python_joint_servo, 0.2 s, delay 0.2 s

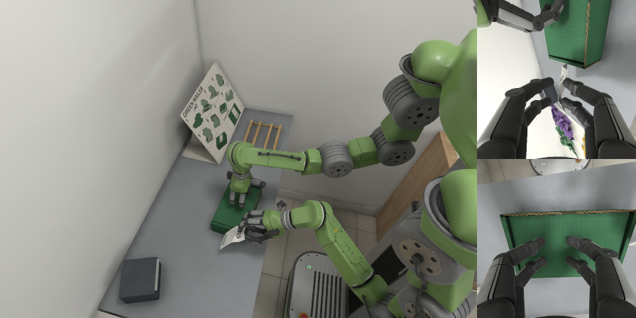R joints -15 -6 61 48 46 -128 -24, 514 -79 86, 0 1 -100, 9 100 1, 33, tips 18 -25 146, 18 24 146, -18 23 146, -18 -24 146. L joints -41 -27 18 119 -16 -83 57, 461 73 142, 81 10 -57, -58 19 -79, 13, tips 18 16 146, 18 -12 147, -18 -15 147, -18 15 146. Torso joints 758. Base. Camera 364 491 1016, 17 -62 -77, -97 -26 -1
right.servo_j([-0.266, -0.105, 1.059, 0.832, 0.796, -2.226, -0.422])
right.gripper.move(0.033)
right.move_thumb(0.018, -0.025, 0.146)
right.move_index(0.018, 0.024, 0.146)
right.move_middle(-0.018, 0.023, 0.146)
right.move_ring(-0.018, -0.024, 0.146)
left.servo_j([-0.713, -0.478, 0.308, 2.069, -0.283, -1.456, 0.996])
left.gripper.move(0.013)
left.move_thumb(0.018, 0.016, 0.146)
left.move_index(0.018, -0.012, 0.147)
left.move_middle(-0.018, -0.015, 0.147)
left.move_ring(-0.018, 0.015, 0.146)
torso.move(0.758)
base.move(0.000, 0.000, 0.000)

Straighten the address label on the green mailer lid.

right.servo_j([-0.265, -0.101, 1.059, 0.828, 0.799, -2.228, -0.421])
right.gripper.move(0.037)
right.move_thumb(0.018, -0.026, 0.147)
right.move_index(0.018, 0.027, 0.147)
right.move_middle(-0.018, 0.026, 0.147)
right.move_ring(-0.018, -0.026, 0.147)
left.servo_j([-0.712, -0.477, 0.307, 2.066, -0.284, -1.454, 0.995])
left.gripper.move(0.012)
